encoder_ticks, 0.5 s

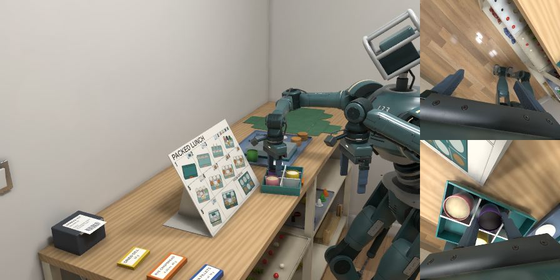R joints 85 39 -90 104 -95 88 49, 445 -144 53, -1 0 -100, 27 -96 0, 49. L joints 112 77 -87 122 -72 107 -132, 336 328 220, 0 0 -100, 0 -100 0, 110. Torso joints 383. Base. Camera 841 1389 751, -8 -94 -34, -99 10 -3
3012,2489,1022,3231,973,3049,2610,49,3321,2926,1056,3439,1225,3268,546,110,383,0,0,2048

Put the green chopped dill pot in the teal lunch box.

3015,2489,1024,3232,976,3052,2610,60,3321,2926,1056,3439,1225,3268,546,110,383,0,0,2048
